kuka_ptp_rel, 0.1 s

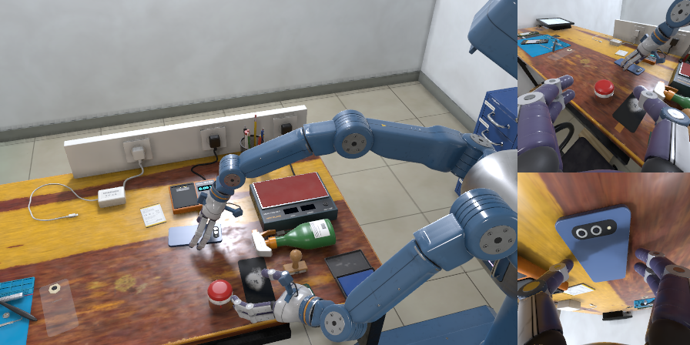R joints 111 14 44 -3 -38 -87, 793 -378 20, 45 -6 -89, 25 96 6, 89, tips 0 -54 146, 12 52 147, -12 53 147. L joints 132 -16 89 123 -51 -48, 713 -46 151, 58 -75 -31, -79 -61 0, 86, tips 0 52 146, 12 -51 147, -12 -51 147. Torso joints 559. Camera 864 622 1061, -19 -74 -64, -97 25 -1

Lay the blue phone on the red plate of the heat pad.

R: GRIP(79.6)
R: SET_thumb({thumb_x 0.0, thumb_y 8.3, thumb_z 0.0})
R: SET_index({index_x 0.0, index_y -6.4, index_z 0.0})
R: SET_middle({middle_x 0.0, middle_y -5.1, middle_z 0.5})
L: GRIP(86.2)
